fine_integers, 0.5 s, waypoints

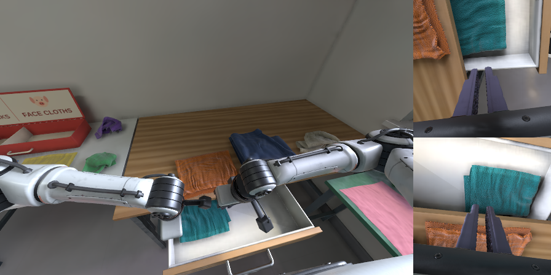R 340 -128 858, 20 11 -97, -3 99 11, 13. L 338 57 855, 20 9 -98, -98 0 -20, 12. Base. Head -12 42. Camera 152 -17 1370, 73 -15 -67, -21 -98 0
33982,-12750,85793,-297,29363,1597,1314,33847,5724,85544,-20875,20612,-1086,1244,0,0,0,-2083,7319

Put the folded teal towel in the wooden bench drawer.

33628,-12867,84314,2475,29351,1584,1614,33464,5367,84100,-20968,20694,-1123,1544,7,2,0,-2063,7308
